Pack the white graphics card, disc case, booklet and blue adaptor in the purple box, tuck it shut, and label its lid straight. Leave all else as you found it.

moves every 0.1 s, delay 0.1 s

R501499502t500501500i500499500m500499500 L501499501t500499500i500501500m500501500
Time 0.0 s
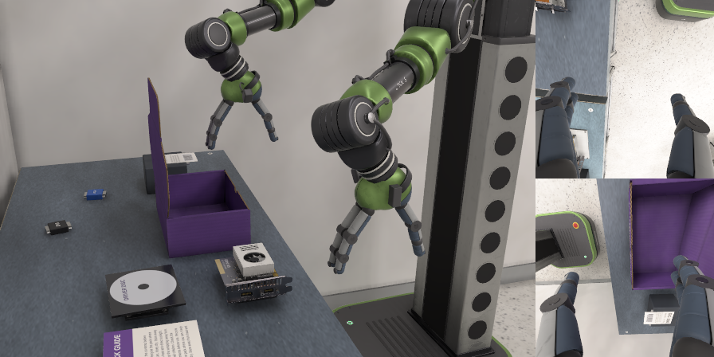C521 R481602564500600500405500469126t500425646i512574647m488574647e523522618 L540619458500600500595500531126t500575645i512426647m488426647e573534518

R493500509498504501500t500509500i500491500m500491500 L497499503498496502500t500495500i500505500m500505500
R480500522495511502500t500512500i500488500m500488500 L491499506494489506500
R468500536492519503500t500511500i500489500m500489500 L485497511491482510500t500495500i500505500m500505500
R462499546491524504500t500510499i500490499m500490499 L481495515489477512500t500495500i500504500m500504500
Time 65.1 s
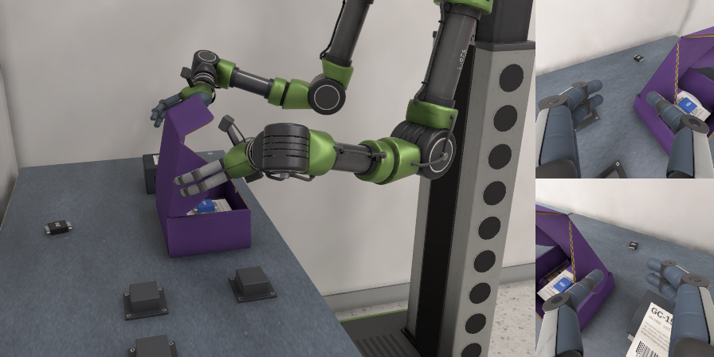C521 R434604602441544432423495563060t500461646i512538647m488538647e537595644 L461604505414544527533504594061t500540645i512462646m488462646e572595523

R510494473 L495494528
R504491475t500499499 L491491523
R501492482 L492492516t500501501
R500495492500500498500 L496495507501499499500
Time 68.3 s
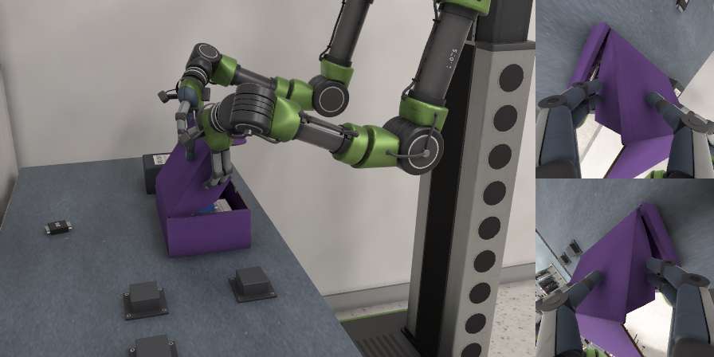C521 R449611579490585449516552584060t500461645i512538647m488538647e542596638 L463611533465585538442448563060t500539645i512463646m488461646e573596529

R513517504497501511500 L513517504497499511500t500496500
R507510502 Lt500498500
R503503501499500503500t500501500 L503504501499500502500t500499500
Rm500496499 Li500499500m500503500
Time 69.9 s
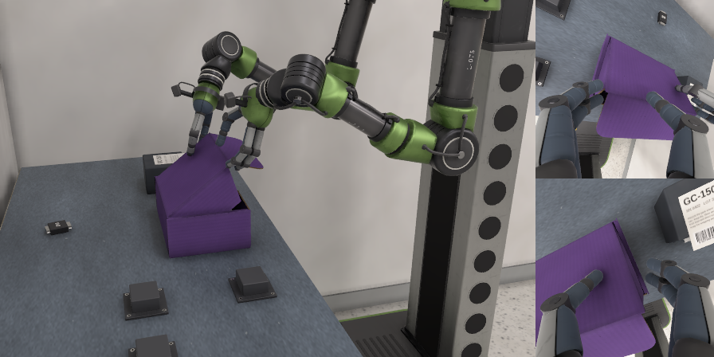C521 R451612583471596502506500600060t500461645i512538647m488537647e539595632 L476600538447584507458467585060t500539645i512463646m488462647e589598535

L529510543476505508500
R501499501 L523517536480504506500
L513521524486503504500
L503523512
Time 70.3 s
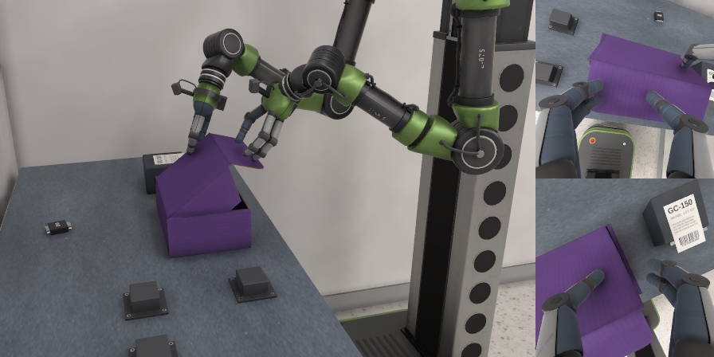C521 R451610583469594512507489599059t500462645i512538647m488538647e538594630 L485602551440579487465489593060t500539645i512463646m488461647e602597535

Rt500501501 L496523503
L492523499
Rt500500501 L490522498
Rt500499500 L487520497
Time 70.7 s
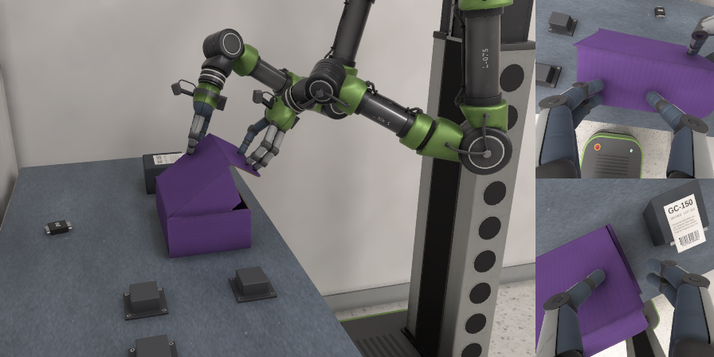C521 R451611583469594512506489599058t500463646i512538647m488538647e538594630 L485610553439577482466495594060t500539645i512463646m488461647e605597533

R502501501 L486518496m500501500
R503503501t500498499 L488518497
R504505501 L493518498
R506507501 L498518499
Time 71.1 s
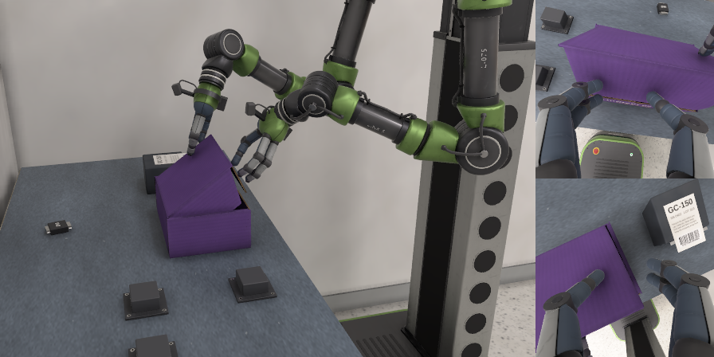C521 R451611583469594512506489599059t500462646i512538647m488538647e538595630 L481616552439577482466495594060t500539645i512462646m488462647e603597534

R507509502 L502517500
R508510502 L504517501i500499501
R508511502 L505517501
R508511502 L505517502
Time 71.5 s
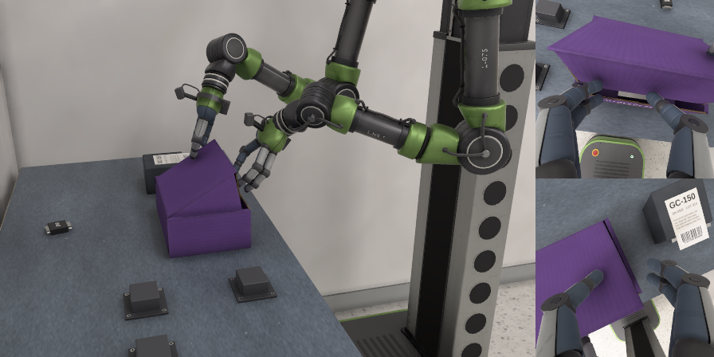C521 R453614584469594512507489599060t500461645i512538647m488538647e540595632 L481622552439577482466495594060t500539645i512462646m488462647e605597534

R507511502 L508514502i500499501
R507511502 L513508504
R508511502t500500501 L518497505
R510513502 L521486505
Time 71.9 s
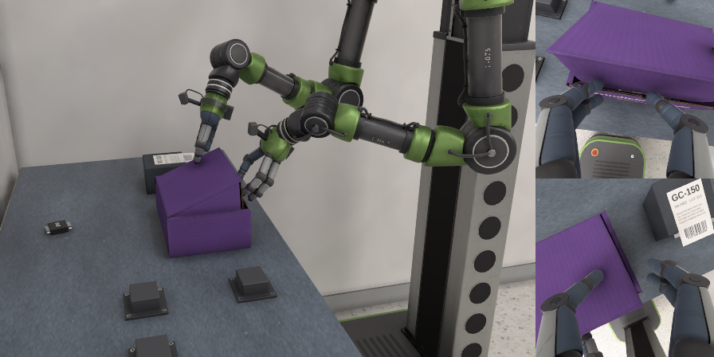C521 R455617584469594512507490599060t500461645i512538647m488538647e543596633 L483627553439577482466495594060t500539645i512462647m488462647e608596533

R511515503 L521480503
R512516503 L520480498
R511517503 L516483493i500500499
R510516503 L513487489
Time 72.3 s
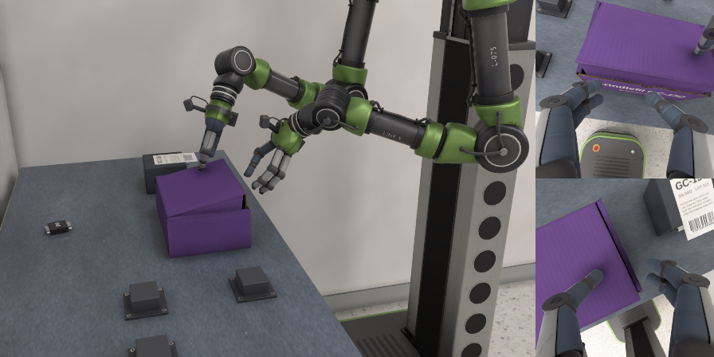C521 R458621585469594512507490599061t500460646i512538647m488538647e547597635 L489622554438577482466495594061t500539645i512461647m488462647e613595532

R507515503 L511490488
R505513502 L510491487
R504510501t500501499 L509493490
hold
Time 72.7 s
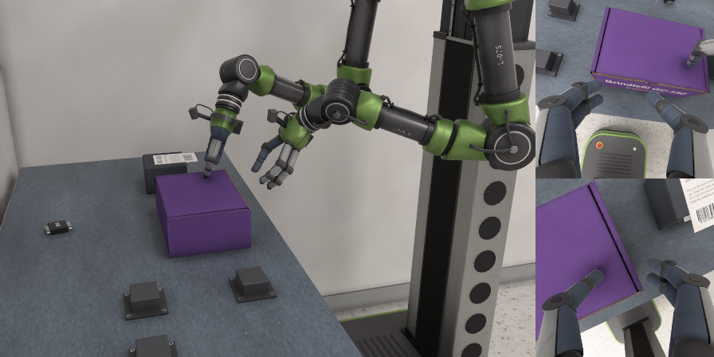C521 R460626586469594512507489599061t500460646i512538647m488538647e550597637 L493618550439577483466494594060t500539645i512462646m488462647e617594532

hold
R501501501
hold
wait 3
Rt500500501 L500500500
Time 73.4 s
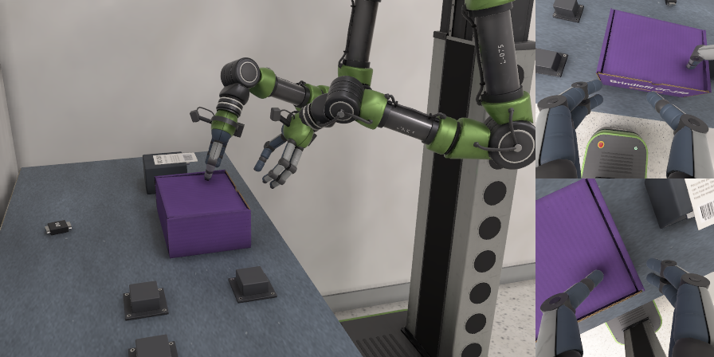C521 R461627586469594512507490599060t500461645i512538647m488538647e551597637 L494617548439577482466495594060t500539645i512462646m488462647e618594533

hold
hold
L501500500
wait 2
R502489509503496501500t500505500i500495500m500495500 L494499493501499496500t500492500i500508500m500509500
R503479517506491502500 L487498487503499492500t500488500i500512500m500512500
R501477524511481506500t500505500i500495500m500495500 L481497481505498489500t500488500i500512500m500512500
R500484527516472509500t500501500i500499500m500499500 L479496479505498487500t500498500i500502500m500502500
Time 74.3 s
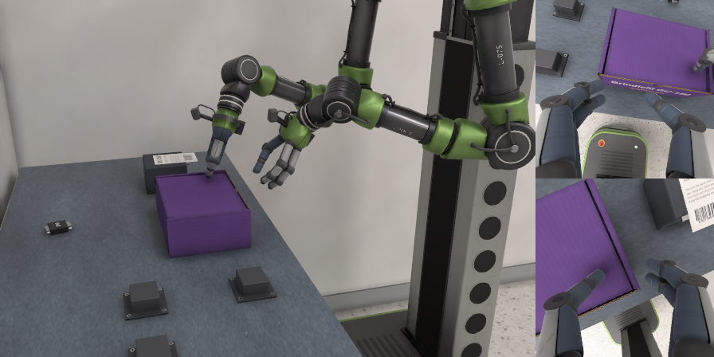C521 R461625588468594513503488599054t500464646i512535647m488535647e551597637 L493617547441579483465495594050t500534645i512467646m488468647e615595534

R499493529519465511500t500505499i500496499m500497499 L479496478505498487500t500494499i500505500m500505499
R498497530520463512500t500502500i500498500m500497500 L479496478505498486500t500499500i500501500m500502500
R498499530520462513500t500504499i500496499 L479497479505498486500t500494499i500504499m500505499
R498499530521462513500t500499500i500499500 L477497479504498486500t500499500i500502500m500501500
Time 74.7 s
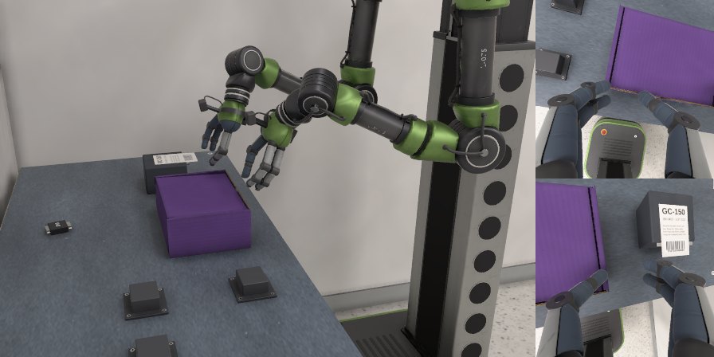C521 R460621597453587516472468591047t500468645i512532647m488532646e554598639 L486617540454588487463494593036t500527645i512473646m488474647e600597537

R497499530521462513500t500499500 L475497478504498486500t500497499i500503499m500503499
R497499530521462512500 L473498476504498485500t500501501i500501501m500499501
R497501530521462512500 L472498476505498485500
R497503531521462512500 L472498476505498484500m500498501
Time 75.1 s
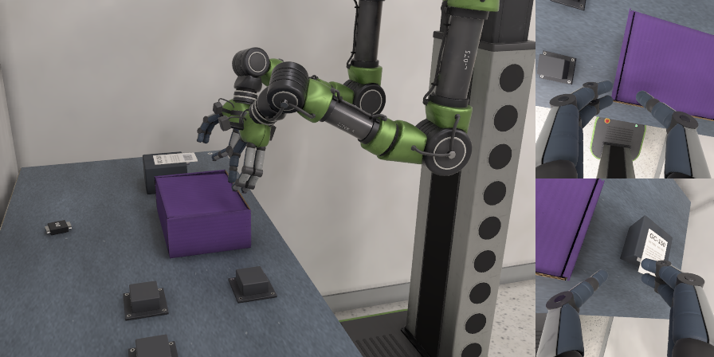C521 R458621607435575510445444562046t500468645i512531647m488531647e561598642 L478616532469595491460495591031t500525645i512476646m488477646e582597534

R496508535521462513500 L472498476505498484500
R495514540521462513500 L472498476504498484500
R494525547521462513500 L471498476504499485500
R493532549520464512500 L473498478504499486500
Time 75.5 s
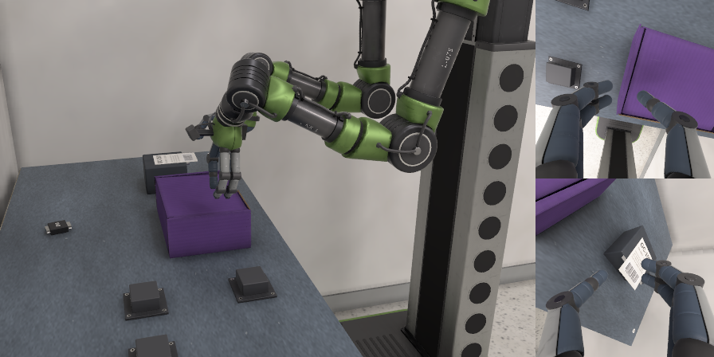C521 R456623619422563493437424516046t500468645i512531647m488531647e571597644 L468616524489599497457498590034t500526646i512475647m488475647e558592528

R496527538514474509500 L480498484503499490500
R498516522508486505500
hold
hold
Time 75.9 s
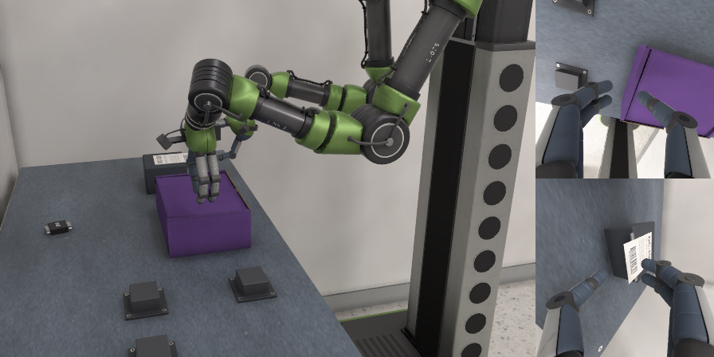C521 R454631631421557480444418487046t500468645i512531647m488531647e574597642 L462616519500600500456500590034t500526646i512475647m488475647e549588524

L502499500500500500500
L501500500
hold
hold
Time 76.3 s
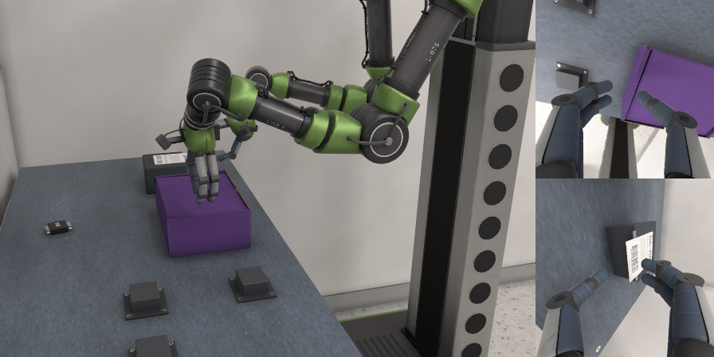C521 R454631631420557480444418486046t500468645i512531647m488531647e574597642 L462616519500600500456500590034t500526646i512475647m488475647e549588524

hold
R491503498t500504500i500496500m500496500
R481506496t500505500i500495500m500495500
R474507495500499500500i500495500m500495500
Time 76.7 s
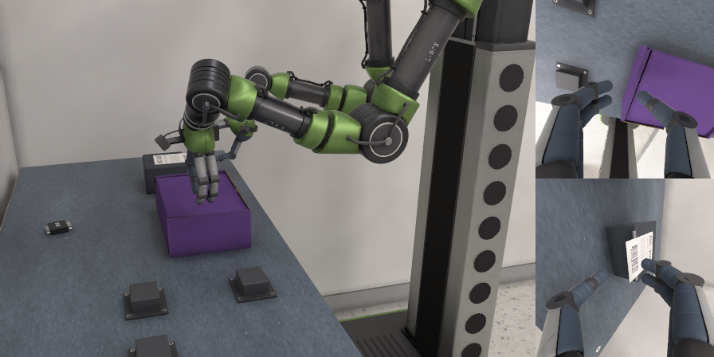C521 R454632631420557480444418487045t500468645i512530647m488530647e574597643 L462616519500600500456500590034t500526646i512475647m488475647e549587524

R476506495t500505500i500495500m500495500
R484503497t500505500i500495500m500495500
Ri500495500m500495500
Rt500505500i500495500m500495500
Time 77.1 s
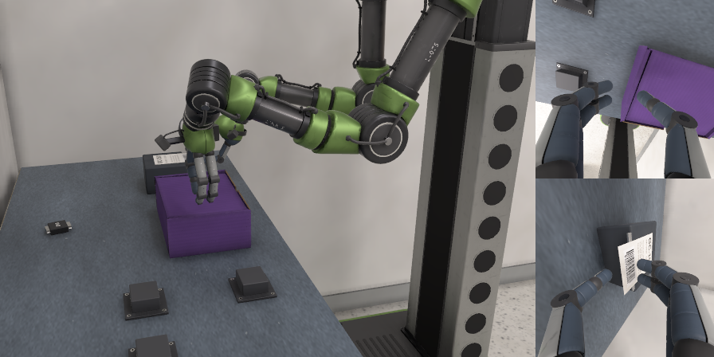C521 R446634629421557479444418486033t500474645i512524647m488524647e566598642 L462616519500600500456500590034t500526646i512475647m488475647e549587524

Rt500504500i500495500m500495500
Rt500504500i500495500m500495500
Rt500504500i500495500m500495500
Rt500504500i500495500m500495500
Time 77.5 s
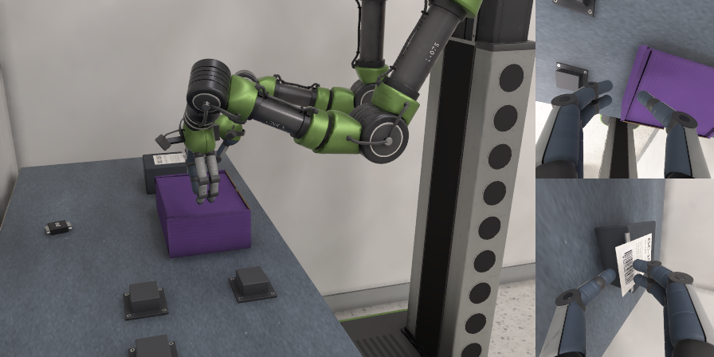C521 R445634629421557479444418486022t500479645i512519647m488519647e565598642 L462616519500600500456500590034t500526646i512475647m488475647e549588524

Rt500504500i500495500m500495500
Rt500504500i500495500m500495500
Rt500504500i500495500m500495500
Rt500504500i500495500m500495500
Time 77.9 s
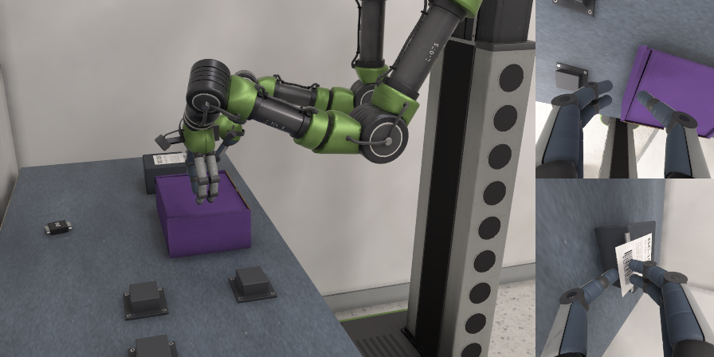C521 R445634629421557479444418486012t500484645i512513647m488513647e565598642 L462616519500600500456500590034t500526646i512475647m488475647e549587524

Rt500504500i500495500m500495500
Rt500504500i500495500m500495500
Rt500504500i500495500m500495500
Rt500501499i500499499m500498499
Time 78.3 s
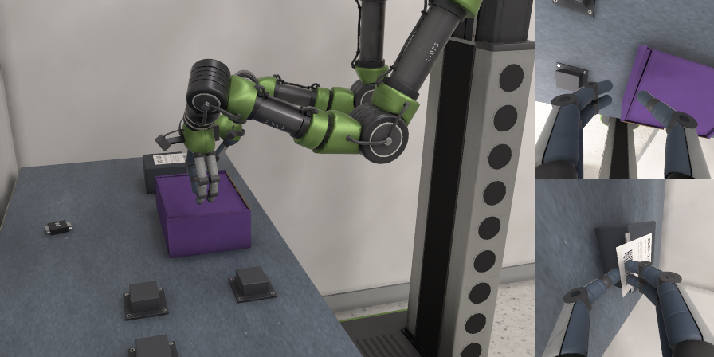C521 R445634629421557479444418486003t500488646i512508647m488508647e565598642 L462616519500600500456500590034t500526646i512475647m488475647e549587524

Rt500504498i500497498m500497498
Rt500507496i500495497m500495497
Rt500508497i500494497m500494497
Rm500493497
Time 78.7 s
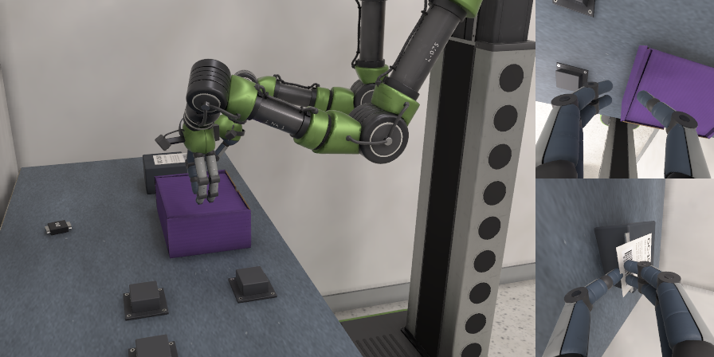C521 R445634629421557479445418486001t500489645i512507646m488507647e565598642 L462616519500600500456500590034t500526646i512475647m488475647e549587524

Ri500494497
R501500500
hold
hold
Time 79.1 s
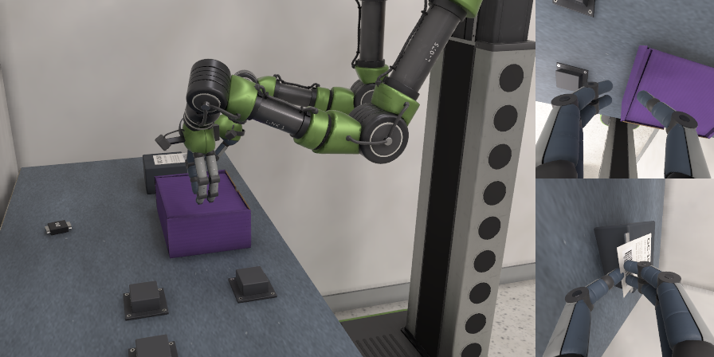C521 R445634629421557479445418486000t500490645i512507646m488507646e565598642 L462616519500600500456500590034t500526646i512475647m488475647e549587524

R503494500i500494498
R506486501
R509477502
R513469503
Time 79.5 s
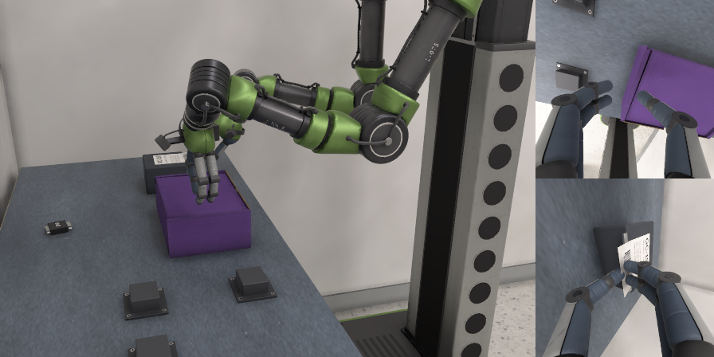C521 R445633629420557479445418486000t500491644i512507646m488507646e565598642 L462616519500600500456500590034t500526646i512475647m488475647e549588524

R513459503i500494498
R512452501i500495498
R510450492
R509452480500500501500
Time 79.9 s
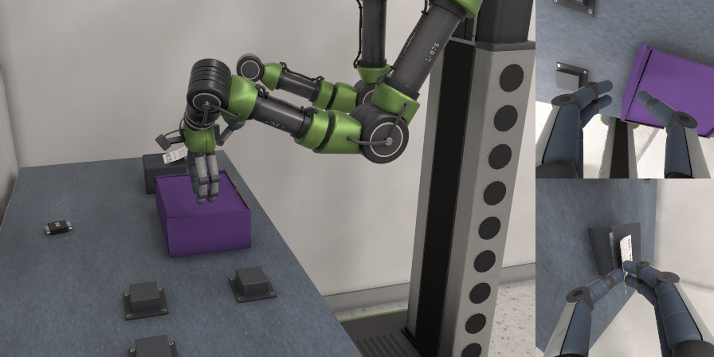C521 R449621630421557479444418486000t500492644i512505646m488505646e567598642 L462616519500600500456500590034t500526646i512475647m488475647e549588524

R507462462500499502500
R506473446499499503500
R505482436499498504500
R505486431499498504500
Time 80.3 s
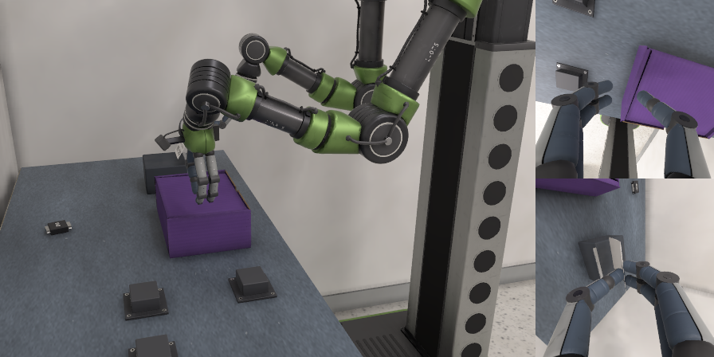C521 R452607617420556479446417486000t500492644i512505646m488505646e563598643 L462616519500600500456500590034t500526646i512475647m488475647e549587524

R505488430499498504500
R505490430498498504500
R505493430
R506496430499498501500
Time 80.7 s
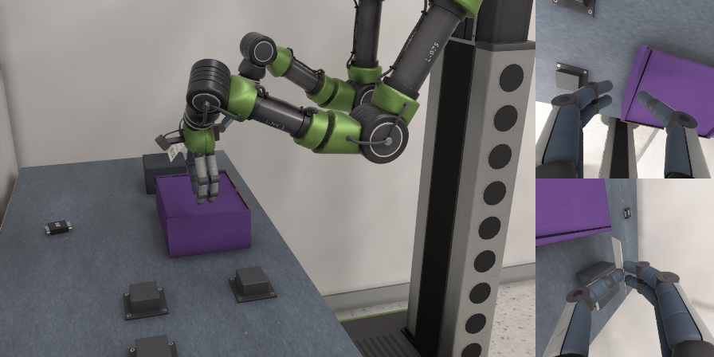C521 R453604597418552478450415486000t500492644i512505646m488505646e559598642 L462616519500600500456500590034t500526646i512475647m488475647e549587524

R507498429500499499500
R508501429501499497500
R508503429501499496500
R508504434501499496500
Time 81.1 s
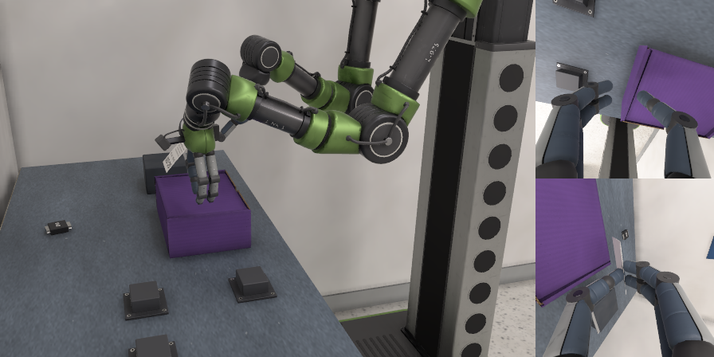C521 R455603574418552477450415485000t500492644i512505646m488505646e551597634 L462616519500600500456500590034t500526646i512475647m488475647e549588524

R507503453500499497500
R505502474
hold
R501499499
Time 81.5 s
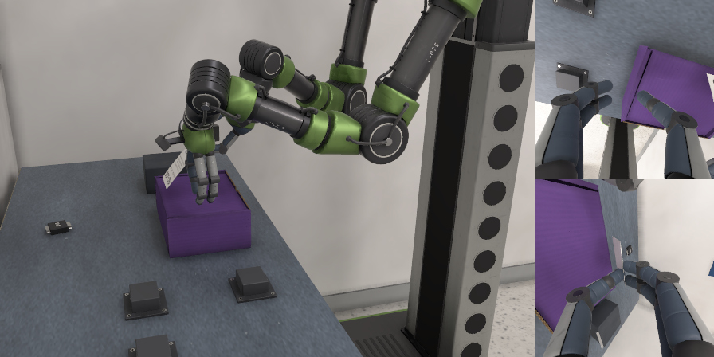C521 R457605557420556477447417484000t500492644i512505646m488505646e545595625 L462616518500600500456500590034t500526646i512475647m488475647e549588525

hold
hold
hold
R503509502 L493502515
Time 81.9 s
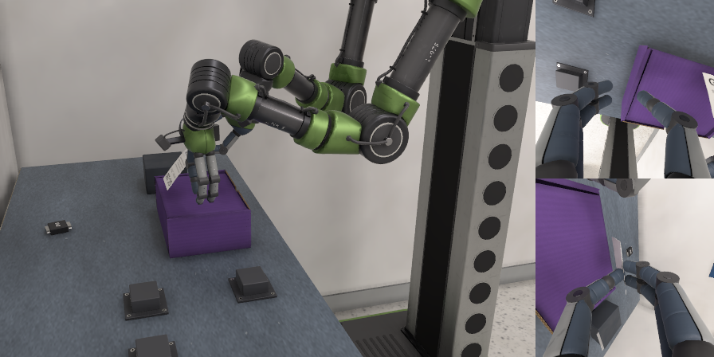C521 R457604556420556476447417484000t500492644i512505646m488505646e544595625 L462616519500600500456500590034t500526646i512475647m488475647e549588524

R506519503 L485504529
R509526504 L481507540
R511526504 L481508543
R515524505500500500500 L483509542
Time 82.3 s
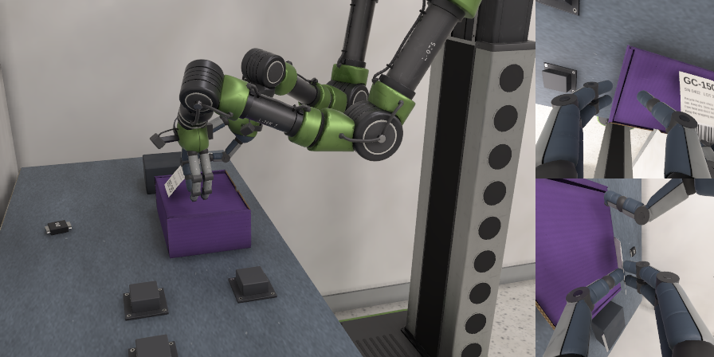C521 R458610557420556477447417484000t500492644i512505646m488505646e546596627 L457618527500600500456500590034t500526646i512475647m488475647e547587527

R518523505 L484508542
R519524505 L484510544
R517525505 L485511547
R514524504 L486513545
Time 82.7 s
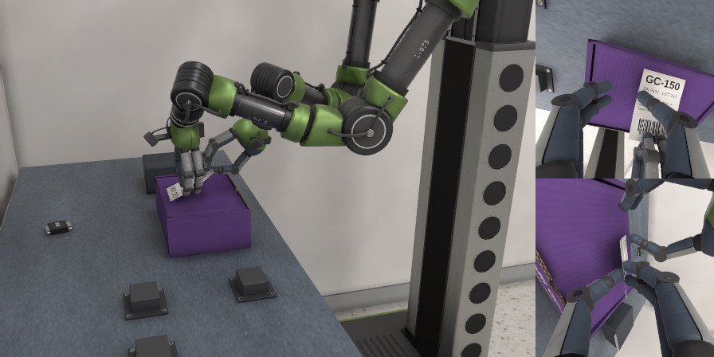C521 R464618558420556477446417484000t500492644i512505646m488505646e551597632 L452621541500600500456500590034t500526646i512475647m488475647e543585531

R511521504 L488514539
R507513502 L493516527
L497517515
L500512507
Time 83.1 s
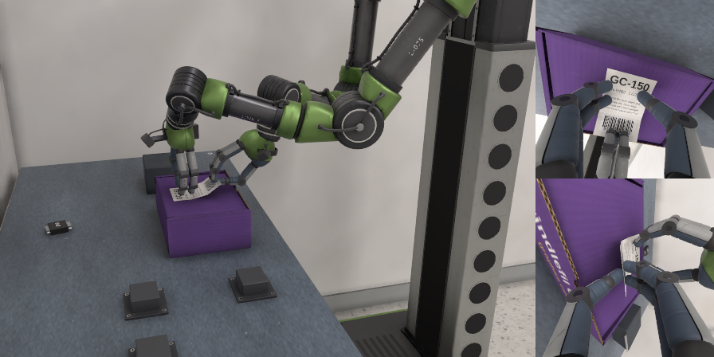C521 R467625559420556477446417484000t500492644i512505646m488505646e555598635 L448627553500600500456500590034t500526646i512475647m488475647e541584536

L501507502
L501504501
Lt500501500m500501500
hold
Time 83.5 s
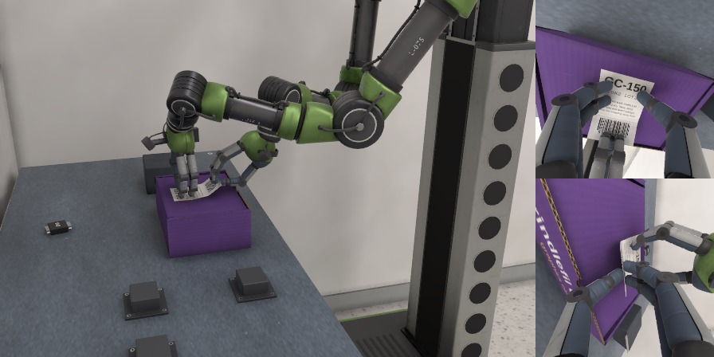C521 R467625559420556477447417484000t500492644i512505646m488505646e555597635 L447628554500600500456500590034t500525646i512475647m488474647e541584537

hold
Rt500503499i500497499m500497499 L504500501
Rt500499500i500499500m500499500 L507497501m500502500
Rt500498500i500502500m500502500 L513496503i500500499
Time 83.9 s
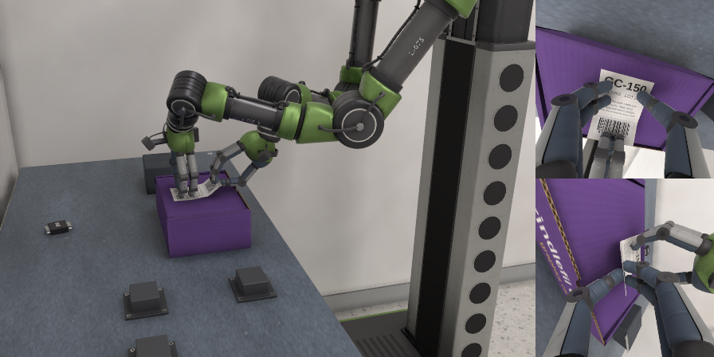C521 R467625559420556477446417484000t500492644i512505646m488506646e555598635 L448628554500600500456500590034t500526645i512475647m488474647e541584537

Rt500497500i500503500m500503500 L518497505t500501500
Rt500496500i500505500m500505500 L519499505
Rt500493500i500508500m500508500 L517502505i500499500m500499500
Rt500493500 L512506503i500500501
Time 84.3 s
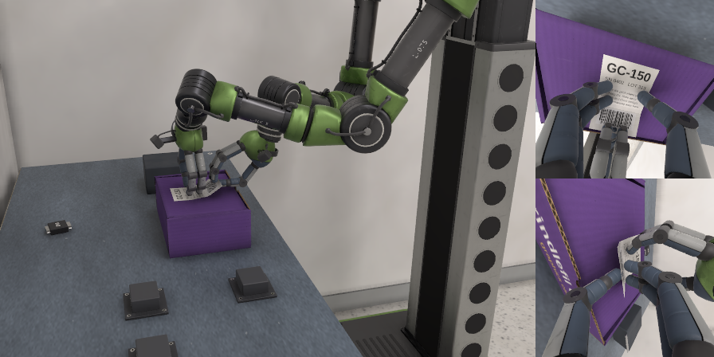C521 R467625559420556477446417484007t500486645i512510646m488510646e555598635 L453627555500600500456500590034t500527646i512475646m488476647e546587537

Rt500494501i500506501m500505501 L507508502t500499500
Rt500496501m500503501 L503507501
hold
Ri500501500
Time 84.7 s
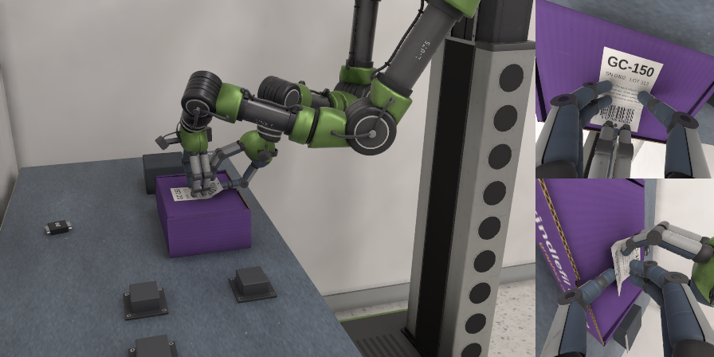C521 R467625559420556477447417484018t500480646i512515647m488515647e555597635 L454628556499600500456500590034t500526645i512475646m488475647e547588537

R502499501
R503499501
R504499501t500501499
R505498501t500502499
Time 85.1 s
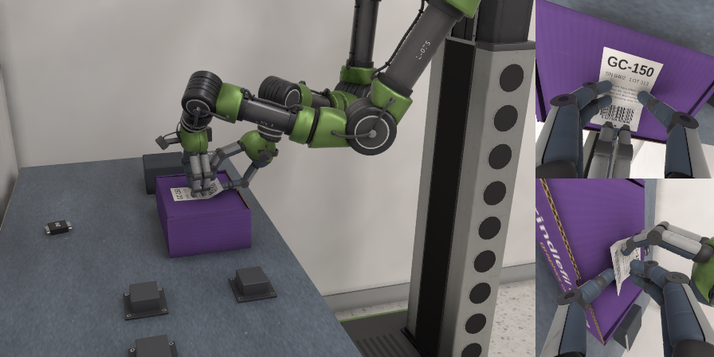C521 R467625559420556477447417484019t500479646i512516647m488515647e555598636 L454628556499600500456500590034t500526645i512474646m488475647e547588537

R505498502t500503499
R506498502
R507498502t500504499
R509498502t500504498
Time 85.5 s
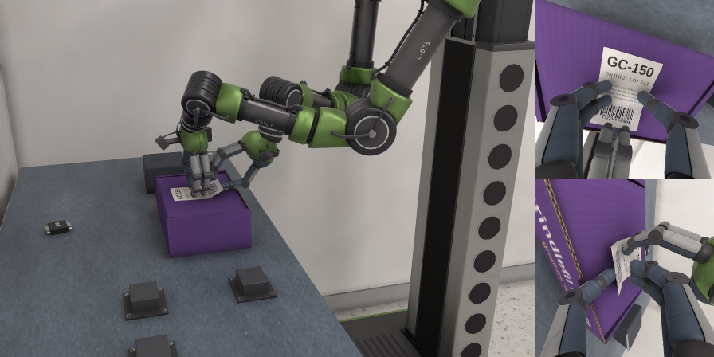C521 R468625559420556477447417484019t500480646i512516647m488515647e555598636 L454628556499600500456500590034t500526645i512474646m488475647e547588537

R511498503
R513498504t500504498 Li500502500
R515497505
R514498504t500502500
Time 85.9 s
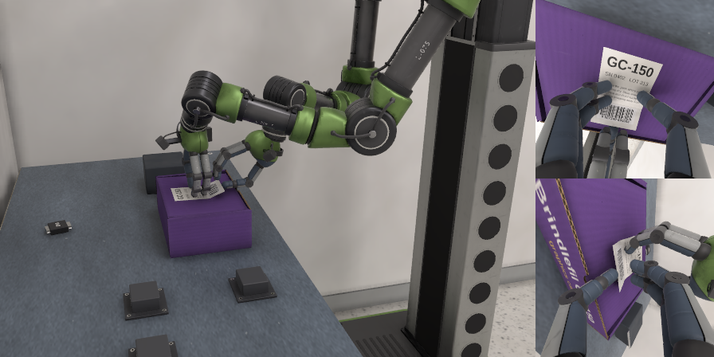C521 R471625560420556477447417484015t500483645i512516647m488515647e556598637 L454628556499600500456500590034t500526645i512474646m488475647e548588537

R511499503t500500501
Lt500500501i500502501
hold
hold
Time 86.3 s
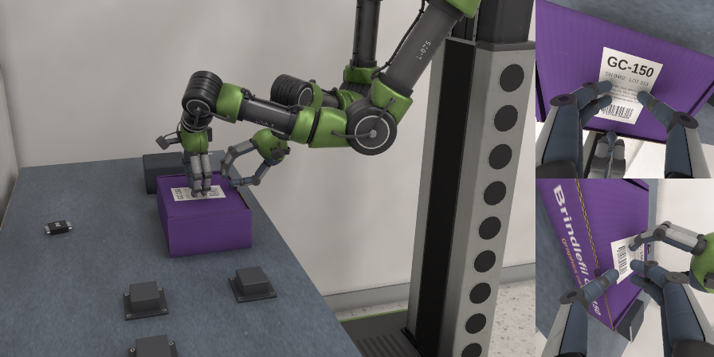C521 R474624561420556477447417484015t500483645i512516647m488515647e558598640 L454628556499600500456500590034t500526645i512475646m488475647e547588537

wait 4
R500500500 Li500502500
hold
hold
R515499504 Lt500501500
R528497510 L502505500
R535494522 L503501499
